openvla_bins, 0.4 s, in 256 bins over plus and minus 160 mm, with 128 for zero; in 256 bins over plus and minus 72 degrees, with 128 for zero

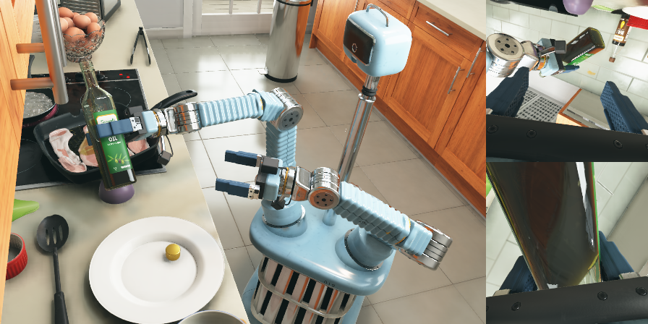R -317 -59 962, -79 22 -58, 55 -18 -82, 66. L -39 18 993, -98 -18 7, -17 60 -78, 94. Camera 1670, 10 -78 -62

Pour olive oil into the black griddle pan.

153 126 120 142 104 131 152 128 128 128 128 128 128 255
